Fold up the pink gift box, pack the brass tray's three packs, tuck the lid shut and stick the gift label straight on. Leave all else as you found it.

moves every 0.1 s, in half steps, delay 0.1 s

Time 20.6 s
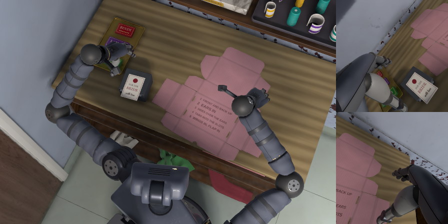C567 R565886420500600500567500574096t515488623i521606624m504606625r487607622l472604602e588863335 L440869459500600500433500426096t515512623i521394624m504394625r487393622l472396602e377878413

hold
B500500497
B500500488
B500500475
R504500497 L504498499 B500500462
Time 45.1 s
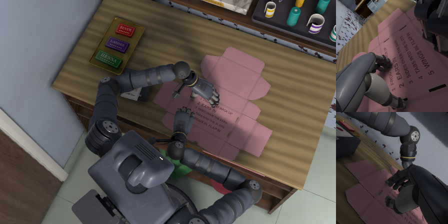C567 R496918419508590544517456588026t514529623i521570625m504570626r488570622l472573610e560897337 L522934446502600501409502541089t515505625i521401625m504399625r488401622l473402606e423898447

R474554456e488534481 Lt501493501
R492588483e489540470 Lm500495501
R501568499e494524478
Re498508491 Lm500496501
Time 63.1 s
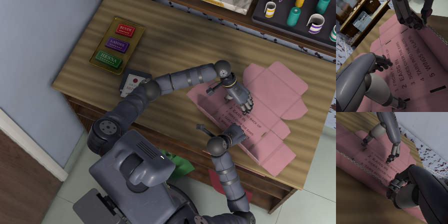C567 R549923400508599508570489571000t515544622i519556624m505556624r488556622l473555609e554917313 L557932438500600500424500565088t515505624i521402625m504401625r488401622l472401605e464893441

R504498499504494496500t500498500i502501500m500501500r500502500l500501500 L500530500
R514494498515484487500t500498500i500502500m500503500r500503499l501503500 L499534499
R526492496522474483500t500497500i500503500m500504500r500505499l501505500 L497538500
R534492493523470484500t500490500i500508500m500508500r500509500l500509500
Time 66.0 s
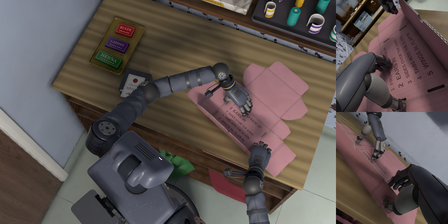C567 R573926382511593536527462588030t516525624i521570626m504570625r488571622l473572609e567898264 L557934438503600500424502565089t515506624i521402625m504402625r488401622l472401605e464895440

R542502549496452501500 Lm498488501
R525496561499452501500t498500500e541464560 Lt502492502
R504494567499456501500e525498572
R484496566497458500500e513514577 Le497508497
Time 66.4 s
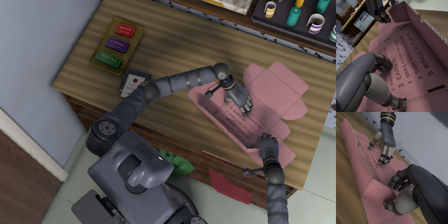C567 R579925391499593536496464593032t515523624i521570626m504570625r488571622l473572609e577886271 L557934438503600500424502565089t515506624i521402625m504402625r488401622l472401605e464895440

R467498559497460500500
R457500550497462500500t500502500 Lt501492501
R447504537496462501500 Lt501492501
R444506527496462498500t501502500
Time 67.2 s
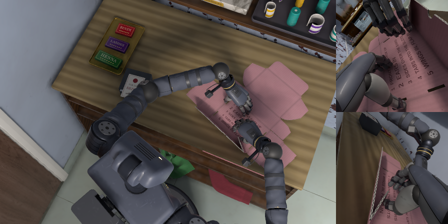C567 R556925403483595526447469578031t514524624i521570626m504570625r488571622l473572609e578891295 L557934438503600500424502565089t515505624i521402625m504401625r488401622l472401605e464894441

Lm497489500
R510502505
R536484507 Lt501491502
R569462516t501500500
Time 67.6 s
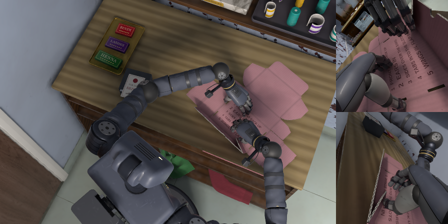C567 R556924403482595526445469578030t515525624i521570626m504570625r488571622l473572609e578892296 L557934438503600500424502565089t515505624i521402625m504401625r488401622l472401605e464894441

R584452527
R585454534499502501500t500499500e512466540
R591474523503508503500e509476524
R597498506508514506500e503494503
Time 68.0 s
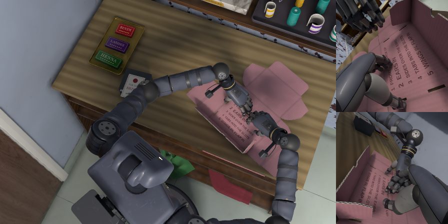C567 R573913408482595526447468578031t516524624i521570626m504570625r488571622l473572609e580886302 L557934438502600501424501565090t515505624i521402625m503399625r488401622l472401605e464894441

R602518491511518506500 Lm498493500
R601526484514522506500 Lt500493501m499495500
R598534483512522508500 Li500503501m501502501
R594540485511520506500 Lt500488502i500505501m501505501
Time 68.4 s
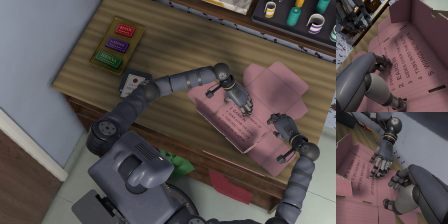C567 R594916405482591537460458582031t515524624i521570626m504570625r488571622l473572609e580887301 L557934438502600501424501565093t515506624i521402625m502394624r488401622l472401605e464894441

R581552497508514503500 Lt500485502i500507501m502507501
R565564506504508502500
R541566512501504501500
R518558511 Lt500485502i499505501
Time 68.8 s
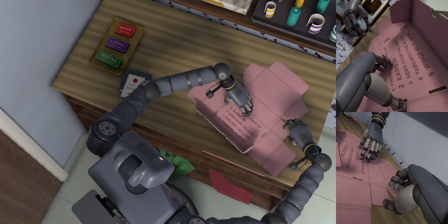C567 R609927404483588544468453582031t515524624i521570626m504570625r488571622l473572609e577891305 L557934438502600500424502565093t515508624i521403625m503396624r488401622l472401605e464894441

R501538513 Lt500486502
R492516518 Lt500487502i499504501m501505501
R486506523
R485508525 Lt500488502i500503501m501504501
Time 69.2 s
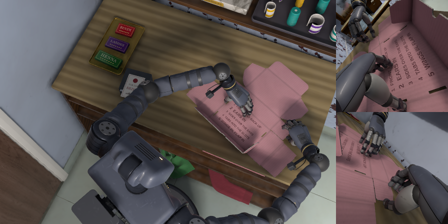C567 R608932407484588544469453582031t515524624i521570626m504570625r488571622l473572609e576893310 L557934438502600500424502565093t515507624i521403626m503396624r488401622l472401605e464894441

R486508523
R486510523e500498506
R491506519t503506500 Lt500487502i500504500
R495498515t504510499 Lt500486502m501504501
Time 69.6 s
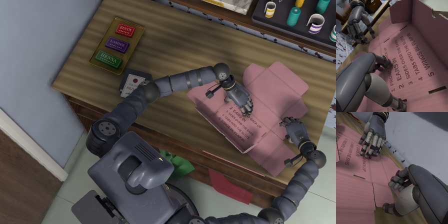C567 R606931409485589544468454583040t511515625i521570626m504570625r488571622l473572609e576892310 L557934438502600500424502565092t515508624i521403626m503397625r488401622l472401605e464894441

R495488515t505513499 L494546503
R495476513t506516498 Lt500487502
R494466514t507519498 Lt500489502i500502501
R491464519t508520498 Lt500490502i500501501m500503501
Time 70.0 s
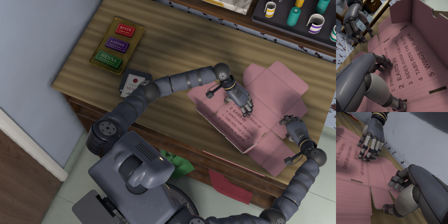C567 R606927410485589544468454583041t511514625i521570626m504570625r488571622l473572609e576891309 L557934438502600500424502565093t515508624i521403625m504397624r488401622l472401605e464894441

R485466525t508521497 Lt500492501
R483472526t507521497 L494546503t500491502
R508488500t507520496 Lt500488502i500503500m501504501
R540512469
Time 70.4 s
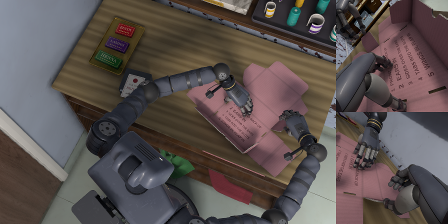C567 R604918412484589544468454583025t517530623i521570626m504570625r488571622l473572609e578888309 L557934438502600500424502565092t515508624i521403626m503397625r488401622l472401605e464894441

R544550465t500498501 Lt500487502
R522586483t496489503 Lt500488502
R506572500t496487503 Lt500489502
R504532504t497491501 Lt500490502i500502501
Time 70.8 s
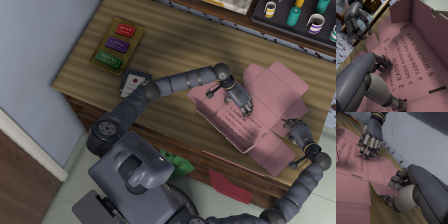C567 R609930406483588544469453582025t517530624i521570626m504570625r488571622l473572609e577891309 L557934438502600500424501565093t515507624i521403625m504397624r488401622l472401605e464894441

L494546503t500491502
hold
R504504507 L494546503t500489502i500503501
R489500524e503494503 Lt500485502i500505501m500505501
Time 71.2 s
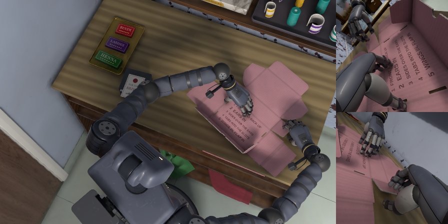C567 R609931406484588544469453582031t516524624i521570626m504570625r488571622l473572609e576892310 L557934438502600500424502565092t515508624i521403626m504397625r488401622l472401605e464894441

R473492541 L493548504t500483502
R471472548 Lt500482502i500506501m500506501
R474456548
R471458554
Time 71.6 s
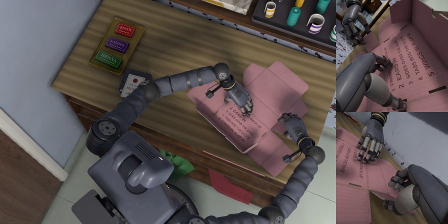C567 R604926413484588544469453582032t515523624i521570626m504570625r488571622l473572609e576891311 L557934438502600500424502565092t515507624i521403626m504397625r488401622l472401605e464894441

R463474561t499501500 Lt500483502
R459496565497500500500t499502500
R460520563494500500500
R465542559493500498500t500503500 Lt500484502i500505500m500505501
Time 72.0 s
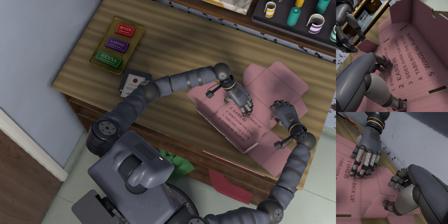C567 R595921425484589543468454583033t514522625i521570626m504570625r488571622l473572609e575889317 L557934438502600500424502565092t515507624i521403626m504397625r488401622l472401605e464894441

R471554548490500498500t500503500e482502543 Lt500485502
R484542530492500497500t501503500e490498525
R498520513 L494548503t500487502i500504501
Lt500489502i500503501m500504501
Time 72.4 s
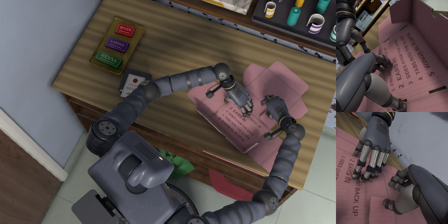C567 R589929433486591538467459585030t515525625i521570626m504570625r488571622l473572609e572889326 L557934438502600500424501565093t515508624i521403625m504397624r488401622l472401605e464894441

R507502502 Lt500491502i500502501
R513470491501500501500t501499500 Lm501503501
R521432478503500503500
R527420462507500505500t500498500 Lt500489502i500502500m500504501
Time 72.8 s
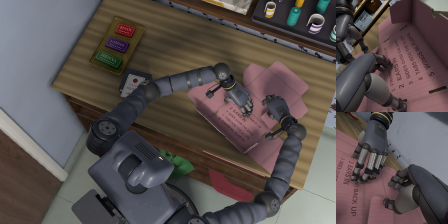C567 R590923431486591539467458585030t515525624i521570626m504570625r488571622l473572609e573889324 L557934438502600500424502565092t515508624i521403626m504397624r488401622l472401605e464894441

R531428450510500505500 Lt500487502i500504501
R540454434507500505500e523490433 Lt500486502m500505501
R543482420503498503500e519492429
R541508411500496503500
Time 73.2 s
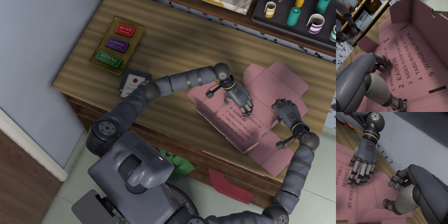C567 R597909418484588544468453582031t515524625i521570626m504570625r488571622l473572609e579885311 L557934438502600500424502565092t515507624i521403626m504397624r488401622l472401605e464894441

R535524408499494501500 Lt500485502i500505500
R533530408499494501500
R528532409499494501500 Li500505501
R527540413499494501500 Lt500486502i500504501
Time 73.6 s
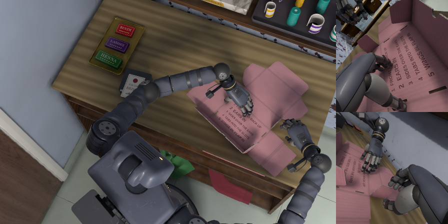C567 R603913397482588544466453581031t515524625i521570626m504570625r488571622l473572609e580887295 L557934438502600500424502565092t515508624i521403625m504397624r488401622l472401605e464894440

R527546416499494501500e494506446 Lt500488502i500503501m501504501
R526558428e491508454 Lt500489502
R524568440e487514468
R514570465e488518487
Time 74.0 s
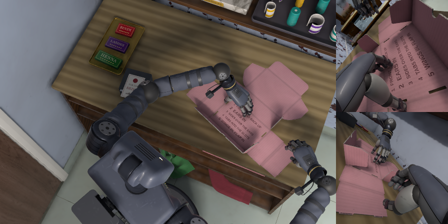C567 R608923378481588543463453580031t515524625i521570626m504570625r488571622l473572609e578889283 L557934438502600500424502565092t515508624i521403626m504397624r488401622l472401605e464894441

R506562489
R497540508
R492516518
R486508523
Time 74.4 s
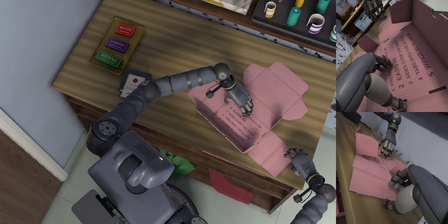C567 R608932376480588543463453580031t515524624i521570626m504570625r488571622l473572609e576893282 L557934438502600500424502565092t515508624i521403626m504397624r488401622l472401605e464894441

R483508529
R483508529
R482510527
R486506523t503508500
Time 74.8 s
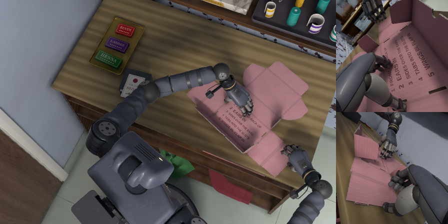C567 R605931379482589542463454581040t512516625i521570626m504570625r488571622l473572609e576893282 L557934437503600500424502565092t515508624i521404626m504398624r488401622l472401605e464894440

R491500519t505512499
R495486518503498503500t507516499 L493548504
R495472515t508520498 L493548504
R491462517t508524498 L494548503
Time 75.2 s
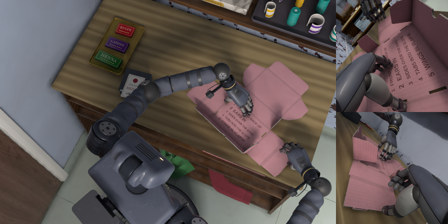C567 R604928380482589542463454581045t511510625i521570626m504570625r488571622l473572609e576893282 L557934438502600500424502565092t515508624i521404626m504398624r488401622l472401605e464894441

R486458523t508526497
R480460532t509527496e507484499
R479470533t509528495
R510492499t509528494
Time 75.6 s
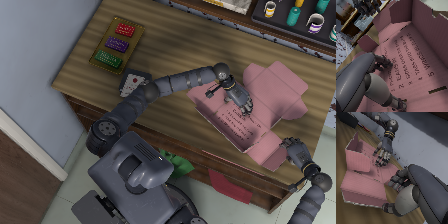C567 R601918382482589542462454580037t513519625i521570626m504570625r488571622l473572609e578889281 L557934437502600500424502565092t515508624i521404626m504398624r488401622l472401605e464894441

R547518460
R554556456t499496501
R528594480t495485504
R508576500t495484504
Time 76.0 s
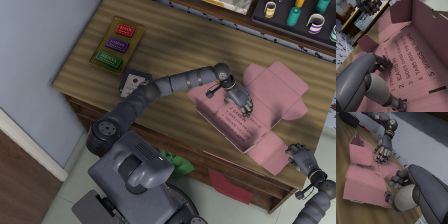C567 R608925376481588543463453580017t520538621i521570626m504570625r488571622l473572609e578889280 L557934438502600500424502565092t515507624i521403626m504397624r488401622l472401605e464894441

R504532504t497489502
L494548503
hold
R503504506 L493548504
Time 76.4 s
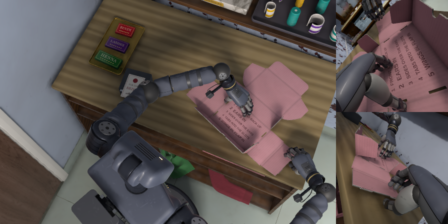C567 R608931376480588543463453580031t516524624i521570626m504570625r488571622l473572609e576893282 L557934438502600500424502565092t515508624i521403626m504397624r488401622l472401605e464894440

R489502521
R474496537e503496503
R471470540
R477444531
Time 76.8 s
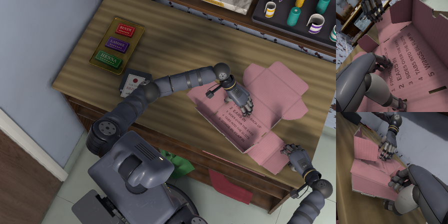C567 R604929380480588543463453580032t515523624i521570626m504570625r488571622l473572609e576893282 L557934438502600500424502565092t515508624i521403626m504397624r488401622l472401605e464894441

R475434526
R465436524t499501501
R458442525
R453448529t500503500
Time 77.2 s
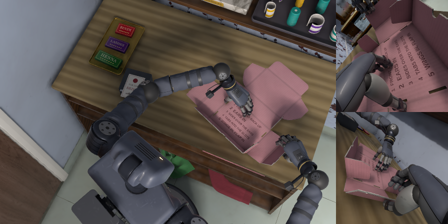C567 R596915385481588543463453580034t514522625i521570626m504570625r488571622l473572609e578889280 L557934438502600500424502565092t515508624i521403626m504397624r488401622l472401605e464894440

R447456534
R444460537499500501500t502504499e508484503
R441472543497500500500e511482512
R440484547494500500500t503503500
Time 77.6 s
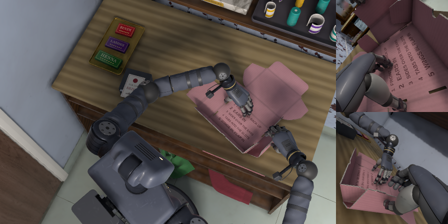C567 R584904391481589542463454580031t514524624i521570626m504570625r488571622l473572609e579885280 L557934438502600500424502565092t515508624i521403626m504397624r488401622l472401605e464894440

R438494551493500498500
R441502554493500498500
R445518555t502500500
R455532555496500498500
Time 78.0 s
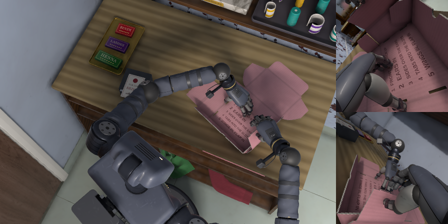C567 R570903401482591538462458582030t515525625i521570626m504570625r488571622l473572609e581884286 L557934438502600500424502565092t515508624i521403626m504397624r488401622l472401605e464894441

R474528537
R498510515t501499500
R521480497
R537452488t500499500 L494546503t500488502m500504501
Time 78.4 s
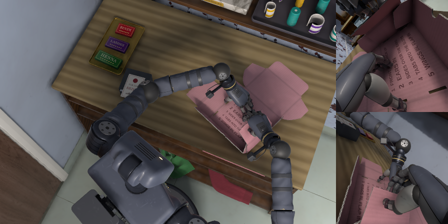C567 R565905406483591537461460583031t516525625i521570626m504570625r488571622l473572609e581885293 L557934438502600500424502565092t515508624i521403626m504397624r488401622l472401605e464894440

R548442499t500499499e513466505 L493522504t500490502i500502500m500503501r500499500
R553446519t499497499i500503500m500503500r500503500l500503500 L491494502498498504500t500497501i500499500m500505501r500501500
R538480527493496498500t499496500 L487474501497494500500t500495501i500501500m501505501
R516514523485492492500t499496500i500504500m500504500r500503500l500504500 L483458496499490496500t500491501i500504501m500504501r500504500l500503501
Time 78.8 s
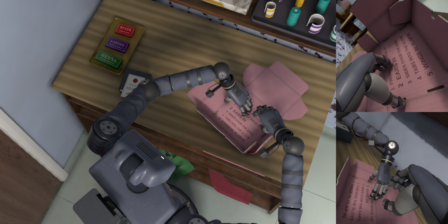C567 R575894407483592536461460583034t516522624i521571626m504571625r488572622l473574609e583879294 L556933438501600499423501564086t515503625i521403626m504400625r488401622l472401605e463894441

R506530519482490489500t499496501i500503500m500504501r500503500l500504500 L479456492497488494500t501478501i500511501m500505500r500503500
R506536519482490489500i500503500m500503500r500503500 L480460493496488496500t500503499i500500499m500502500l500499499
R506542522482490489500t500496500i500504500m500504500r500505500l500504500 L483466496496490496500t500505498i500500499m500504500r500503500l500502501
R507544523483490491500t500498500i500503500m500502500r500503500l500502500 L485466498496490496500t500504499i500498500r500506500l500505502
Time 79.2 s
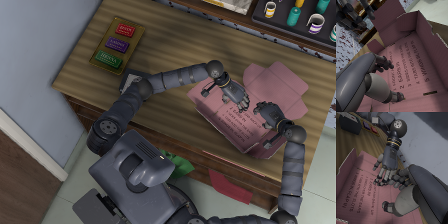C567 R577901411488597523452474584043t515518625i521575626m504576625r488576622l473578609e583877304 L552924437505600498418505557072t515493626i521409626m504404625r488404622l472403605e457894444

R506548522483490491500t500495500i500505500m500505500r500505500l500505500 L482466495496488496500t500503499i500501500m500502500r500502500
R505556520482490489500t500497500i500502500m500502500r500502500l500503500 L482466495497488494500t500497500i500504500m500505500r500505500l501506502
R506572522484490488500t500494500i500506500m500506500r500506500l500504500 L482466495497490494500i500502500r500504500
R506588522484490488500t500498500i500502500m500502500r500502500e481510547 L482466495496490496500i500503500m500505500r500505500l500505501
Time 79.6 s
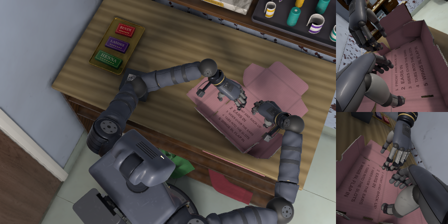C567 R578912415494599509444489582051t515514625i521580626m504580625r488581622l473583609e581876315 L549916436509599496414510549072t515496625i521410626m504409626r488410622l472409608e451894446

R503592519486492491500t500495500i500505500m500505500r500505500l500505500e480514543 L480470493495488494500t500497500i500503500m500505500r500505500
R504584513490496492500 L479472492496486493500i500506500m500505500r500505500l500505500
R501568504496498496500l500502500 L476474489497484494500t500497500i500503500m500505500r500505500
R500550500 L474478486496480493500t500494500i500506500m500505500r500505500l500505500
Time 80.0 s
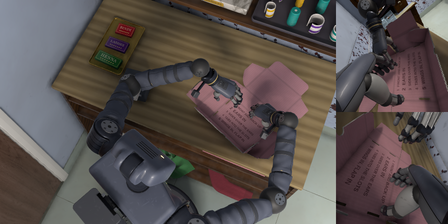C567 R579931418499600499440500580061t515509625i521585626m504585625r488586622l473588609e576880325 L545910434514599494410515540063t515493625i521415626m504415626r488416622l472415609e444895448

R500540500 L467486481498476491500t500492500i500503500m500505500r500505500
R500542500 L460496477499474490500t500494500i500506500m500505500r500505500l500505500
R500544497 L455508474498466489500m500505500r500505500
Rt500503500i500503500 L452520468496460487500t500496500i500505500m500506500r500505500l500506500
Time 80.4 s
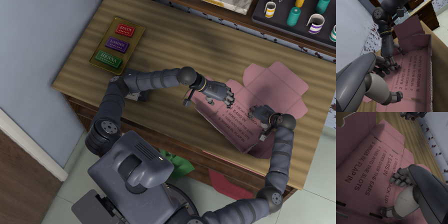C567 R579934419500600501440499580063t515506624i521583625m504584625r488586622l473588609e575882327 L536906429523597497405523522050t515486625i521420626m504421626r488422622l472421609e434897448

R503544494i500504500m501502500 L448526464498458486500i500506500m500506500r500505500
Rt500504500 L449528462498458486500t500496500i500506500m500506500r500505500l500505500
R503544494t500505501i500505501m501503501 L459534467498458486500t500495500i500506500m500505500
L476544476498460489500t500495500
